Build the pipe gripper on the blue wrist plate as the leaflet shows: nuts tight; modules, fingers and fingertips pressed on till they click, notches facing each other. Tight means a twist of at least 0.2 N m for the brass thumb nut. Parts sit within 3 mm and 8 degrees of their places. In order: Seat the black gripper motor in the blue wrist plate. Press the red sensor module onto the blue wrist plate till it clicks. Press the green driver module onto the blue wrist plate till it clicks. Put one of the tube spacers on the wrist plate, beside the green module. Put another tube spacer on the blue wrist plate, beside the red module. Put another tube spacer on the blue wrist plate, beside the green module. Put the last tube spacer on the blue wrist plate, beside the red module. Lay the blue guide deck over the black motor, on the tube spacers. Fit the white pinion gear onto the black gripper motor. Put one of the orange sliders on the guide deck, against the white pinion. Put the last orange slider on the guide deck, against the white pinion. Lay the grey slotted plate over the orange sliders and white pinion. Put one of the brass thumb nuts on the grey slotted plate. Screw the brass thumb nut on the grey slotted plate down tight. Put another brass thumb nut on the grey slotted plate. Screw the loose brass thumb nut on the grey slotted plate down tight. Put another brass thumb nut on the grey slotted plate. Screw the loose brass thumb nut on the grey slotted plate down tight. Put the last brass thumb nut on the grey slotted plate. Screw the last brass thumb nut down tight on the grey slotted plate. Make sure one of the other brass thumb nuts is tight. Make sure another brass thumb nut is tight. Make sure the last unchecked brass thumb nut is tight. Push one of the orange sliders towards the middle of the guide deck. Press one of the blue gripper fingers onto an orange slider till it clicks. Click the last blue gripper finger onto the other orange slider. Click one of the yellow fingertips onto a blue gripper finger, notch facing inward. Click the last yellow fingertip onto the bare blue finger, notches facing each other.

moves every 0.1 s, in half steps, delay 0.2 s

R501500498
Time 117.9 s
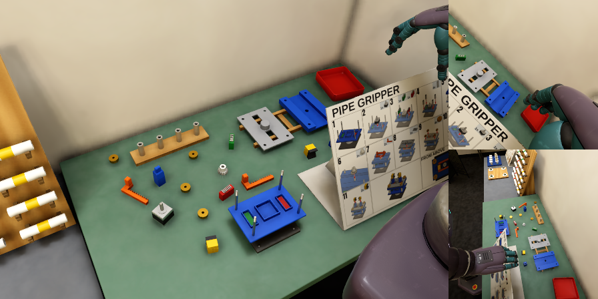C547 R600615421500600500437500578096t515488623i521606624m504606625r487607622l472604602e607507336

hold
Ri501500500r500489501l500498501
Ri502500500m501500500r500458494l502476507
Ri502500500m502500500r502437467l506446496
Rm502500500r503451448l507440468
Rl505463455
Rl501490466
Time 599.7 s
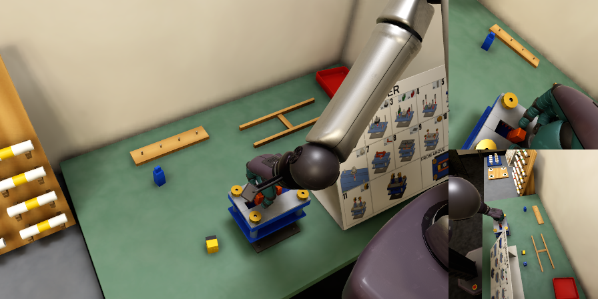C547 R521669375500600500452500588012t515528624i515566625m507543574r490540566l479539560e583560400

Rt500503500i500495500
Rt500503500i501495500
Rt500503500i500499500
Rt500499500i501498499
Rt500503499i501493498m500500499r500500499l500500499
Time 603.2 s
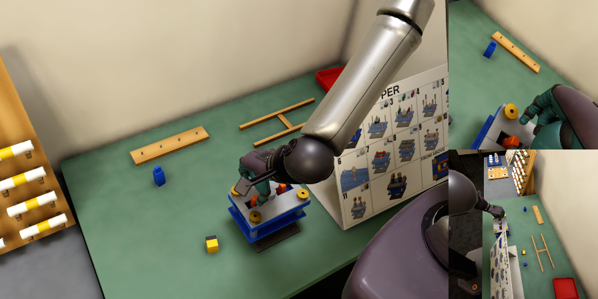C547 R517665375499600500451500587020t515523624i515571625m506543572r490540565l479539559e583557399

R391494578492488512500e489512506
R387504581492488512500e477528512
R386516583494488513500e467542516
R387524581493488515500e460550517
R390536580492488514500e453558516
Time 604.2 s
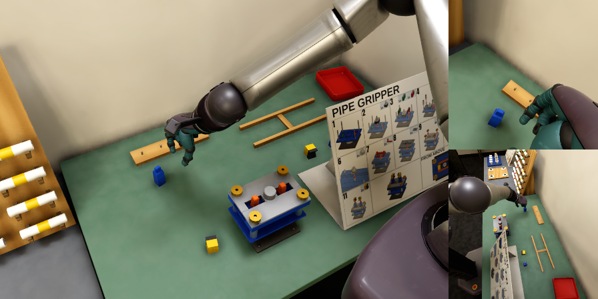C547 R473669405485598487437501578020t515522624i515572625m506544574r490540566l479539560e573566401

R470538524
hold
R497508503
hold
hold
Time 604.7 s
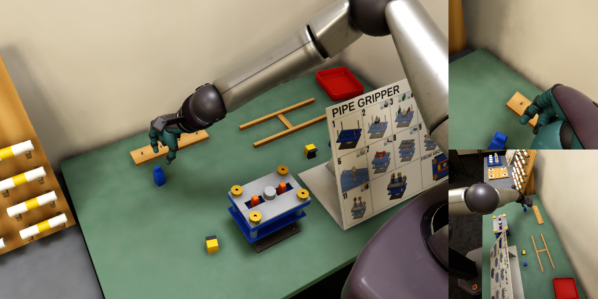C547 R464677412482597484434500575020t515522624i515572625m506544574r490540566l479539560e565575401

hold
R500516496
R496534494
R493552490
R492558490e484554502
R490562487t500505499i500494499m500500499r500500499l500500499e480558500
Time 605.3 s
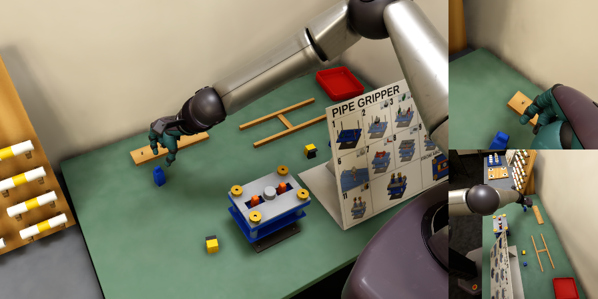C547 R463679412482597484434500575020t515522624i515572625m506544574r490540566l479539560e565577401

R490560487500502500500t500502500i500497500m500499500r501500500l501500500e483558499
R492550490t501507499i501493499m500500499r500500499l500500499e486548498
R494538493t500498501i500501500m500500501r500500501l500500501e487538499
R498522495500500500500t500506499i500493498m500500499r500500499l500500499e490524498
Rt500497501i499503501m500500501r500500501l500500501e498512499
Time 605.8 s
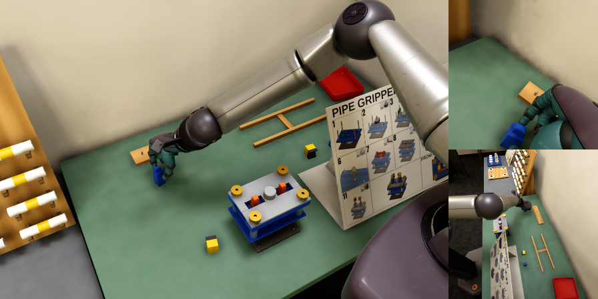C547 R461691410482597484434500575014t515526624i516568625m506543574r490540566l479539559e562588402

R501502498
Rt500502501i500499501
Ri500495500
Rt500506500i500494500
Rt499505500i500495500r500500499
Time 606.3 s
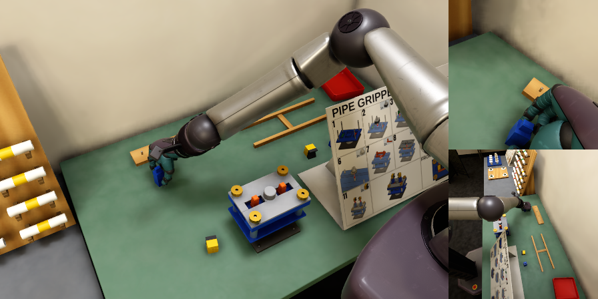C547 R461694410482597484434500575015t515526624i515568626m506543574r490540567l478539560e561591401

Rt499500500
Rt500508497i501491497m500500499l501500499
Rt502517494i503484494m500500497r500500497l501500497
Rt503524491i504479491
Rt503523492m500500497r500500497l501500497
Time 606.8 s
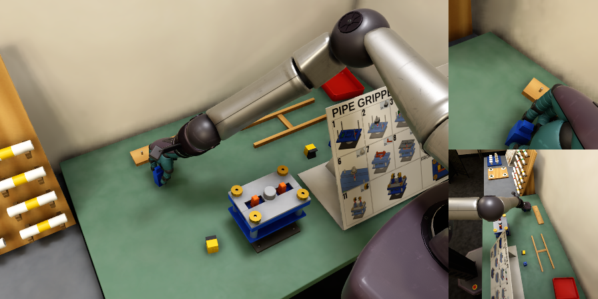C547 R461694409482597484434500575008t515530625i515562626m506543574r490540566l479539560e561591401

Ri503479492m500500497r500500497l501501497
Rm500500497r500500497
Rm500500497r500500497l500500498
Rm500500497r500500497l500500498
hold
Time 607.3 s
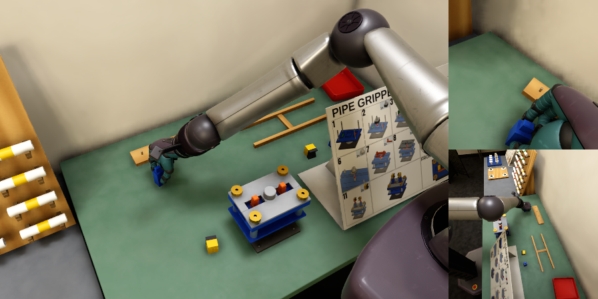C547 R461694409482597484434500575006t515531624i516561625m506543570r490540561l479540555e561591401

Rm500500497r500501498l500501498
R503496499
R506478496500494500500
R515456491500486500500m500501498r499501499l500501499
R538428478500468500500e530412502
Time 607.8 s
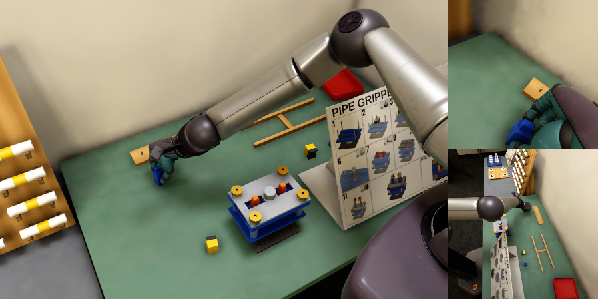C547 R461694409482597484434500575006t515531624i515561625m507544565r491541558l479540552e561591401

R563412462500450500500e532368492
R584402450500434500500r500501499e509318465
R591396444500428500500e459282420
R597394445500426500500
R600394444500428500500
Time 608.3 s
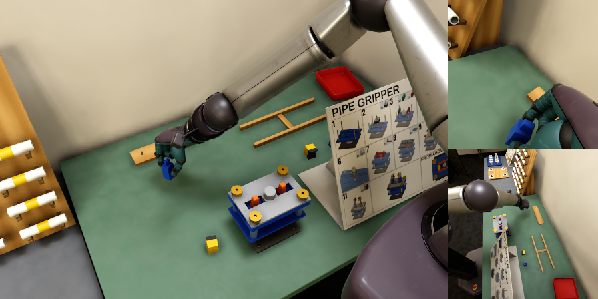C547 R470680403487597480416500554007t515531624i515561625m507545563r490542556l478541551e565573401

R608402441498428499500
R615416433496426498500
R622434428496426498500
R627450423496424498500
R630464420499424497500e530452467
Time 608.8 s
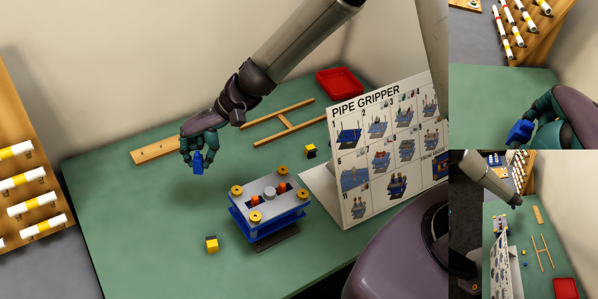C547 R490661392498597477400499507007t515531624i515561625m507545563r490542556l478541551e560539384

R627478421499426497500e525464474
R609492433498438499500e515478485
R585504448498452499500e511494496
R553508469498470499500
hold
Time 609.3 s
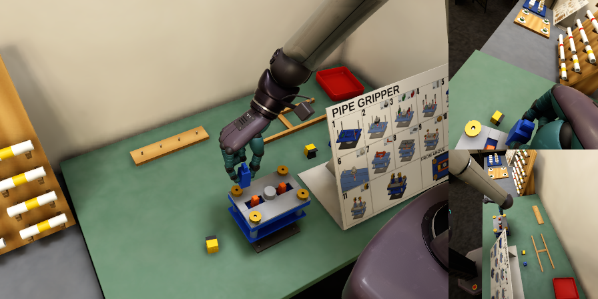C547 R512656379508597478407500464007t515531624i515561625m507545563r490542556l478541551e567530377

R512502492498492499500
hold
hold
hold
R503500499
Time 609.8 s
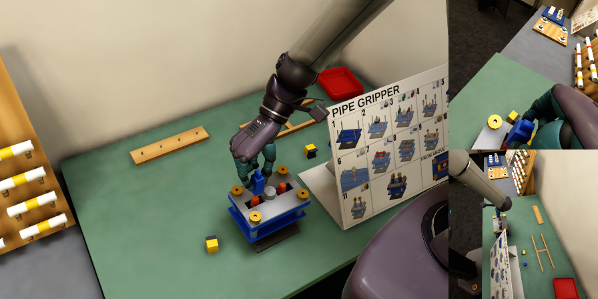C547 R518657375511597479412500452007t515531624i515561625m507545563r490542556l478541551e568530378

R503504499500502500500
R503508499499506502500
R503512499
R501514498
R501514498
R501514498
R501514498
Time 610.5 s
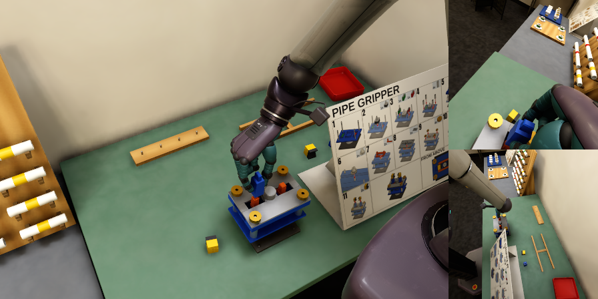C547 R518658375510597478411499454007t515531624i515561625m507545563r490542556l478541551e568531379

R503514499
R502514501
R502514501t504522492r500501500
R503514499
R503514499
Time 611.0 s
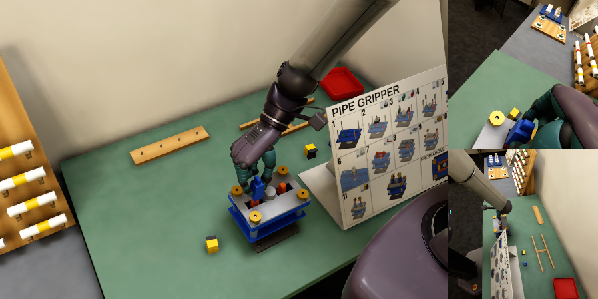C547 R518662375510597478411499454007t515531624i515561625m507545563r490542556l478541551e568533381

R503514499
R503514499
R503514499
R503514499
R503514499
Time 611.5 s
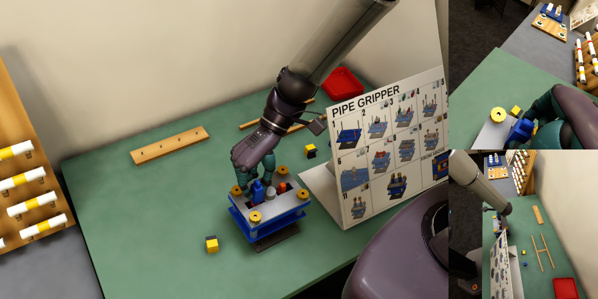C547 R518665375510597478411499454006t516532624i515562625m507545563r490543556l478541551e567536383

R503516499
R503518499
R503522499
R501500498t501521492
hold
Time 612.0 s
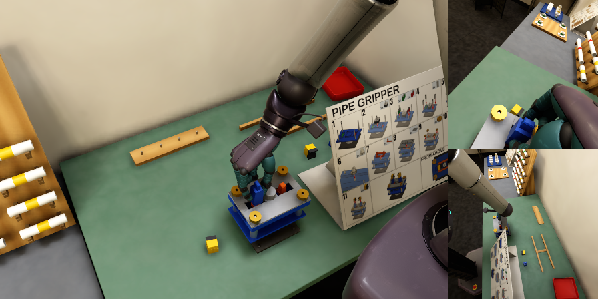C547 R518666375510597478411499454006t517532624i515562625m507545563r490543556l478541551e567537385

hold
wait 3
R503500497
R505496498
R503492497
R503492499
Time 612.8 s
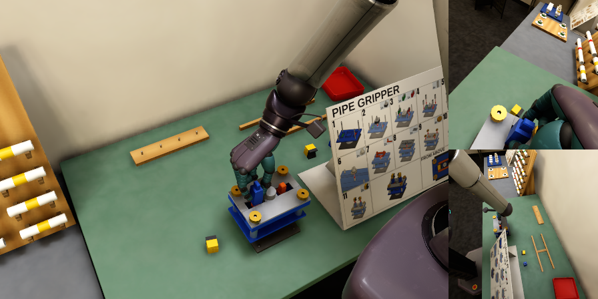C547 R518666375510597478411499454007t516531624i515561625m507545563r490543556l478541551e567537384

hold
hold
R502498501t503527490i505475489
R503500499t503525491i505476490
Rt501509498i502492498
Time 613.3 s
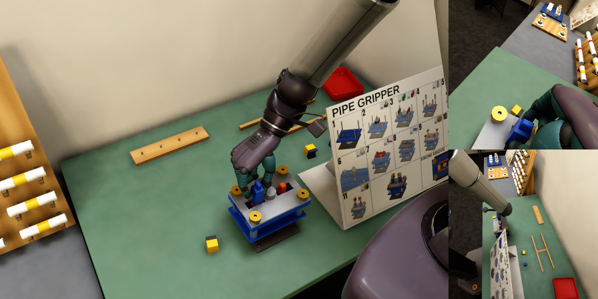C547 R518665375510597478411499454007t516531624i515561625m507545563r490543556l478541551e568536384

R501500498t500498500i500501500
Rt500497500i500503500
Rt500495500i500505500
Rt500495500i500506500m500500502r500499502l500500503
R503500499i500504500m500499507r500498506l500499503
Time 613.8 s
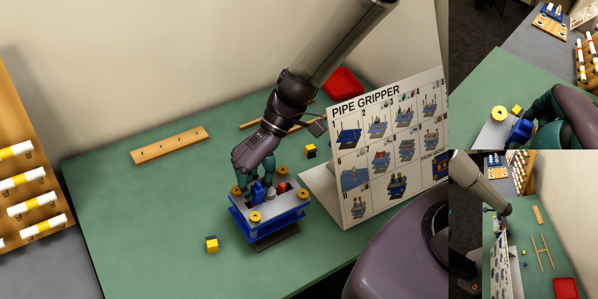C547 R518665375510597478411499454010t516529624i515564625m507545563r490543556l478541551e568536384

Rt499499500m500498508r500499504l501498506
R503498499t499499500m500499507
R503484499m500500502r500500502l500500503
R503466499m500500502l500500502
R503450499m500500502r500500502l500500502
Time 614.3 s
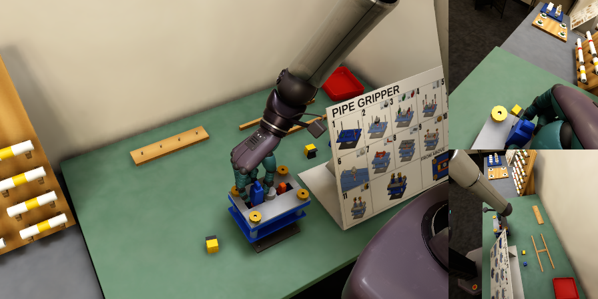C547 R518665375510597478411499454015t516526624i515569625m507543571r490541561l479539557e568536384

R500442500500502500500t500497500i500503500r500500502
R497436507500516500500m499501501r500500502
R490436517500534500500
R483444532502554501500r500499501
R476456544504566502500r500499501
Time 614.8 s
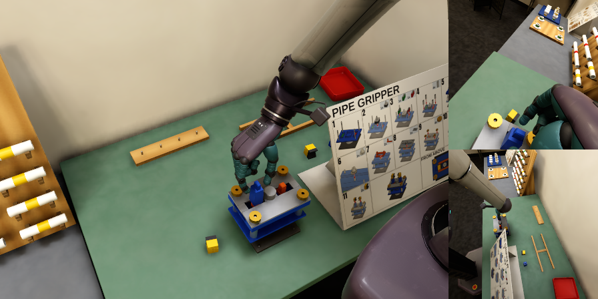C547 R518657375510597478410499456019t515523624i515571625m506543574r490541564l479539559e570530379

R472466553504572502500e522470470
R468472556504576500500e516476474
R468476558504576500500e514480478
R468478558504576500500
R469478559504576500500
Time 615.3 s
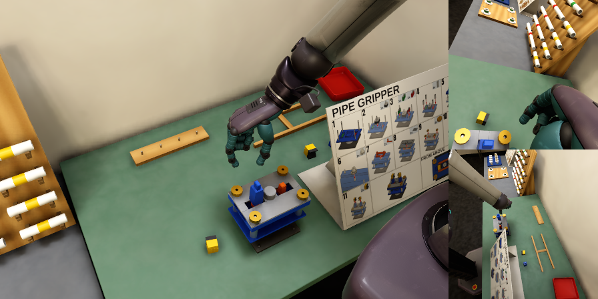C547 R513648384500597478400499496021t515522624i516572625m506544574r490540566l479539559e575523372

R471478559504576500500e525494498
R480482555503570497500e508492493
R487488549503562497500e468486475
R494492548502558496500e430480451
R499494552503562497500e398478430
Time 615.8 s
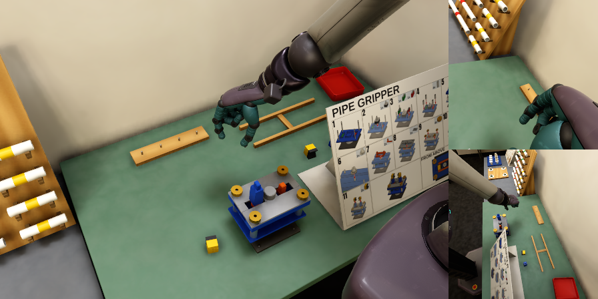C547 R506644396490598483411499546021t515522624i516572625m506544574r490540566l479539559e578520370

R505494562503570497500e379484417
R517498565503574497500e369494411
R528500565506576496500e364506406
R538504561506578496500e363520406
R545508557506578496500e365534409
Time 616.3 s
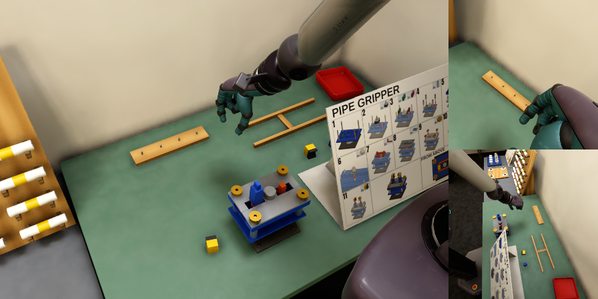C547 R506644406487598489439501580021t515522624i516572625m506544574r490540566l479539559e561517358

R549510553504578495500e373546417
R551514547504578495500e387554430
R555516544502578495500
R556518541502578496500e425552466
R560522538502578496500e446546489
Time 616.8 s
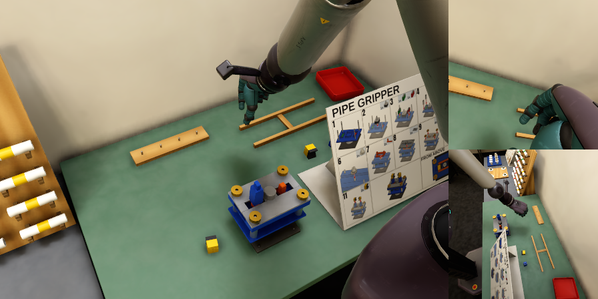C547 R514646417486599497487501599021t515522624i516572625m506544574r490540566l479539559e537523343

R562522537502576496500e467536514
R562522537501576494500e487526538
R563522535500576496500e506520560
R561524534498578495500e521516575
R561524534498578495500e532516589
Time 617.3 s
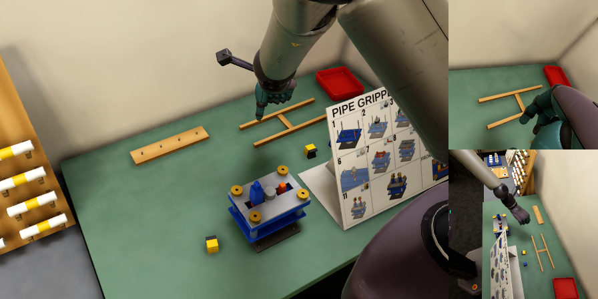C547 R525651425489599504539500592021t515522624i516572625m506544574r490540566l479539559e527531341

R561522534497578497500e544518598
R562522532497576497500e553520602
R565524531496576498500e555528603
R565524531496576498500e556534600
R564526529496576498500e562538600
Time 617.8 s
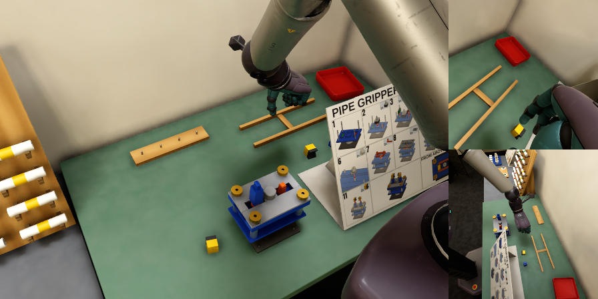C547 R537656432495600507580500560021t515522624i516572625m506544574r490540566l479539559e533534358

R564526524496576498500e571544600
R565526522496576500500e576546595
R567526521496576500500e582552591
R568528519496576500500e590556588
R567530517496576500500e600560584
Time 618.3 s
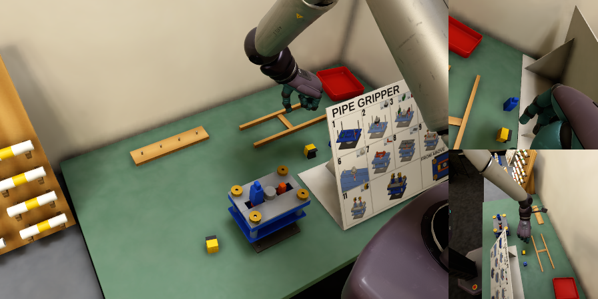C547 R550661438500600506599499512021t515522624i516572625m506544574r490540566l479539559e545541377

R569530513497578503500e604562577
R568530509497578503500e601564567
R569530507497576503500e609566560
R568530504497576503500e615568551
R569530502497574503500e621570543
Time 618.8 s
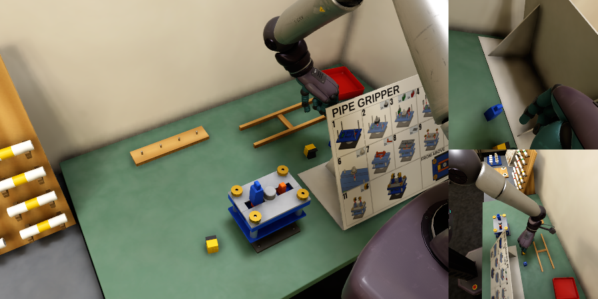C547 R563667441501600503592500460021t515522624i516572625m506544574r490540566l479539559e564552393

R567532502497570503500e611568532
R559540500498548504500e584558522
R548544500499528502500
R529534498
hold
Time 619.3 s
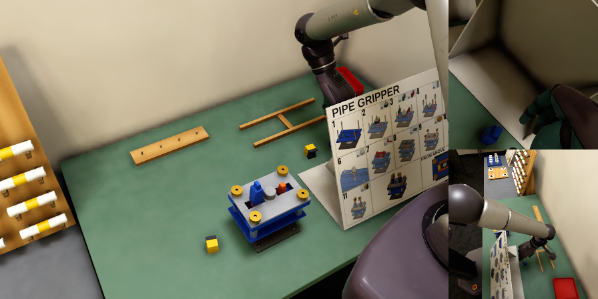C547 R576673442500600500563500422021t515522624i516572625m506544574r490540566l479539559e586565402

hold
hold
hold
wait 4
R497514497
R497532497
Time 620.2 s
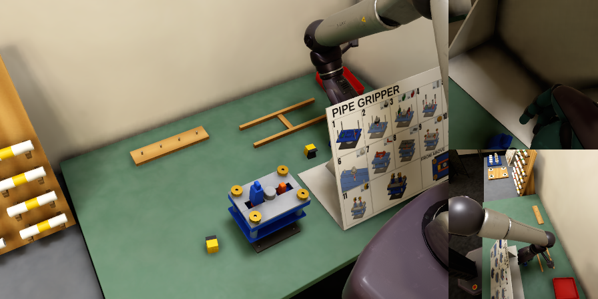C547 R579678442500600500559500419021t515522624i516572625m506544574r490540566l479539559e589569403

R497548497502498501500
R499556497
R499558497t500506499i500494499
R499558497t500502500i499497500
R500550496t500507499i500493499m500500499l500500499
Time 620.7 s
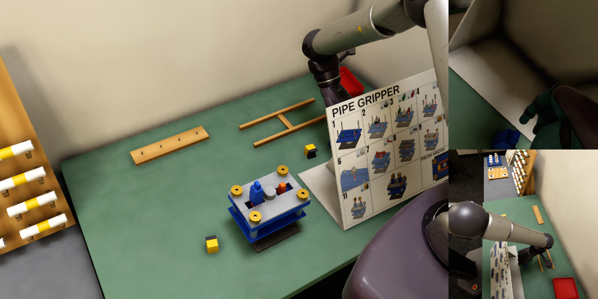C547 R579685442500600500559500420020t515522624i516572625m506544574r490540566l479539559e588573404

R501538498t500498500i500501500m500500501l500499500
R501522498t501506499i501493498m500500499r500500499l500500499
R501510498t500497501i500502501m500500501r500500501l500500501
hold
Rt499501501i499499501
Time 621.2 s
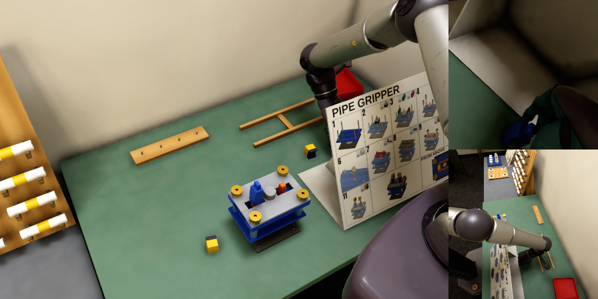C547 R579694442500600500559500420011t515528623i516565624m506543573r490540565l478539559e587581405

Rt500504500i500495500
Rt500505500i500494500
Rt500505500i500494500
Ri500494500
Rt501507498i501492497m500500499r500500499l501500499
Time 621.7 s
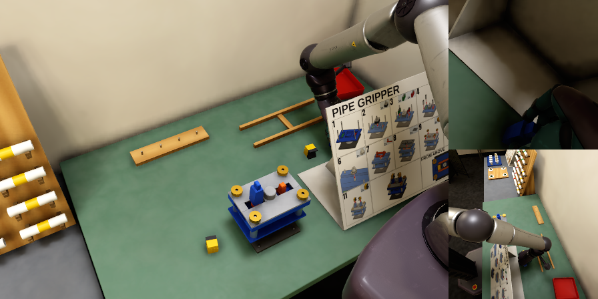C547 R579694442500600500559500420009t515529624i516564626m506543574r490540566l478539560e587581405

Rt502515495i503484494m500500497r500500497l501500497
Rt502523492i504478491
Rt502522492i503479492m500500497r500500497l501500497
Rt502523492i503478491m500500497r500500497
Rm500500497r500500497l500500498
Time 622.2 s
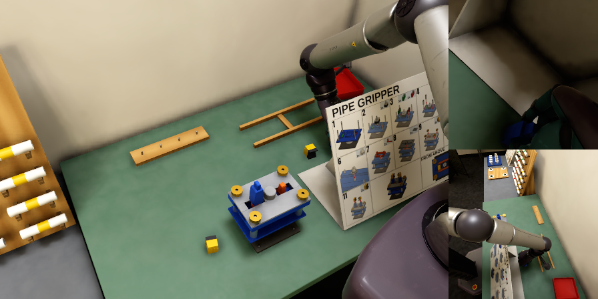C547 R579694442500600500559500420006t515531624i516561625m506543572r490540564l479539557e587581405

Rm500500497r500500497l500500498
hold
Rm500500497r500500497l500501498
hold
R501496498500498500500m500500497r499501498l500501498
R499478497500490500500
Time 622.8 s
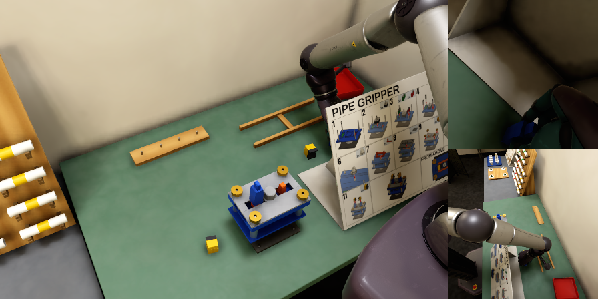C547 R579694442500600500559500420006t515531624i515561625m506544567r491540559l479540554e587581405

R497456497500480500500m500501498r500501499l500501499
R489434495500460500500
R479422493500444500500m500501499r500501499l500501499
R463422490500430500500
R447428487500424500500e457414474
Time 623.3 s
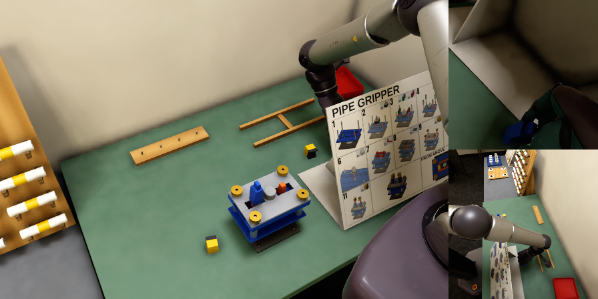C547 R578689441500600500567500425007t515531624i515561625m506545564r490541557l478541552e587576404

R432440485500422500500r500502499e446426474
R422452483501422498500
R417464480501422498500
R413472479501422498500
R413476479500422500500
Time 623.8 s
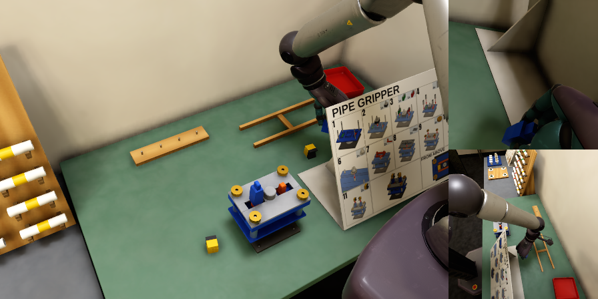C547 R568676440499600500594501467007t515531624i515561625m506545563r490543556l478542551e579559399

R411476478500422500500
R414476472500422500500
R416474467500422500500
R423474457500422500500
R428472450500422500500
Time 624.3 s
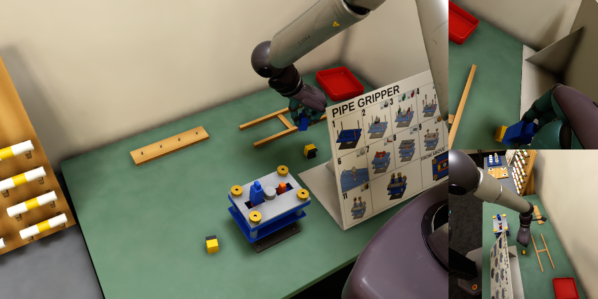C547 R551671436500600500598500519007t515531624i515561625m506545563r490543556l478542551e569551394

R437472439500422500500
R445472432500422500500
R458472422500422500500
R468474415500422500500
R481474410499422502500
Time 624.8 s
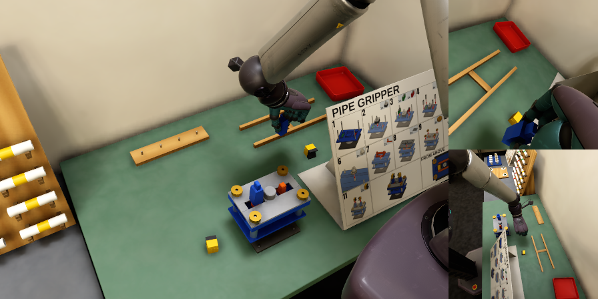C547 R537666426500600500574500567007t515531624i515561625m506545563r490543556l478542551e565541387

R491476408499422502500
R500476408499422502500
R504478408500422500500
R507478407500422500500e534460467
R509478407500422500500
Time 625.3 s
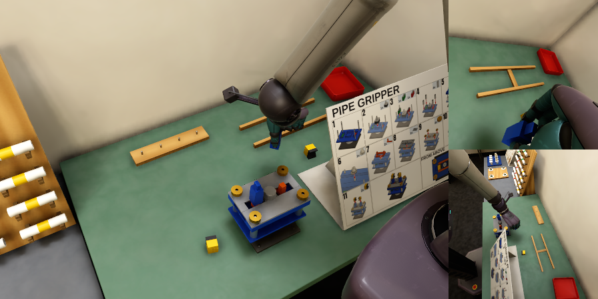C547 R532661409500600500530500596007t515531624i515561625m506545563r490543556l478542551e566530378

R509478407499422502500
R510480410500424500500
R508490418498432499500
R506500433498442499500
R504504456499462502500
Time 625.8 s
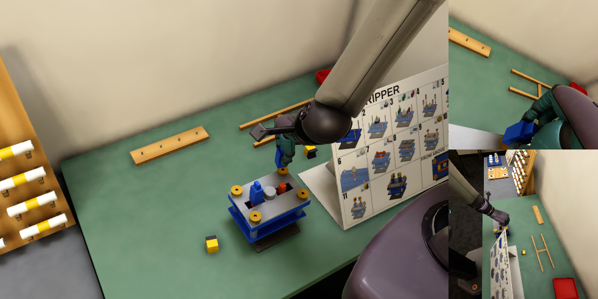C547 R533657392500600501477500597007t515531624i516561625m506545563r490543556l478542551e573523372

R504502476499478502500
R502500490
hold
hold
hold
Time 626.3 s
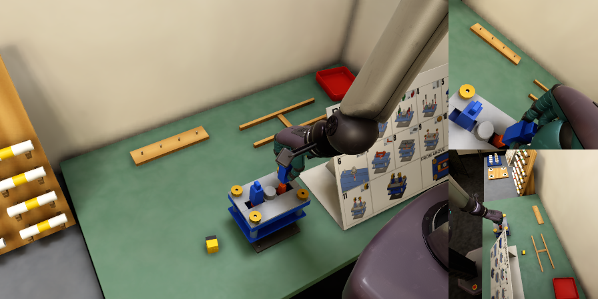C547 R534657383500600500452500588007t515531624i516561625m506545563r490543556l478542551e577522372

hold
hold
hold
R503500499
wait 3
R503500499500502500500
R502502501500506500500
R503508503500510500500
R501510503t504523492
R501512503
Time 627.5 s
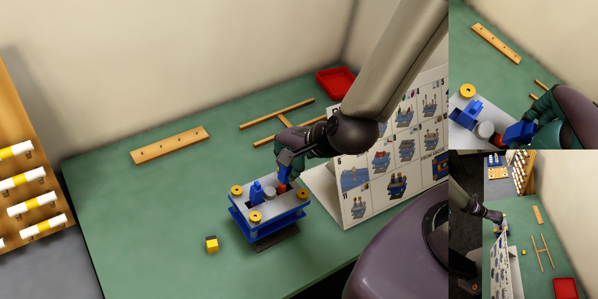C547 R534657383500600500452500588007t515531624i516561625m506545563r490543556l478542551e577523372

R502512501e501518522
R503514499e503520523
R503514499e502520521
R501514498e498518519
R501514498e496516518
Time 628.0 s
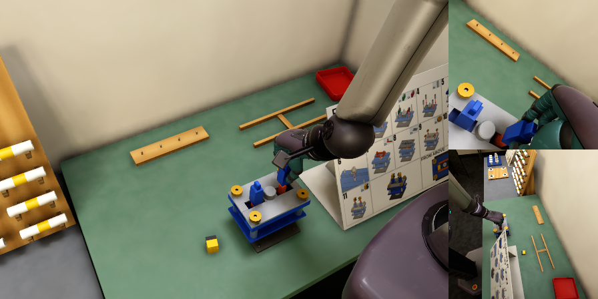C547 R534659383500600500456500590007t516531624i516561625m506545563r490543556l478542551e576525376

R501514498
R503514499
R503514499
R503512497
R503514497
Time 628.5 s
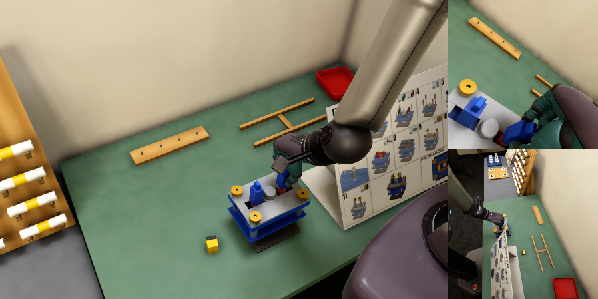C547 R534663383500600500456500590007t516531624i516561625m506545563r490543556l478542551e575529379

R503512499
R503514499
R503514499
R503514499
R503518499
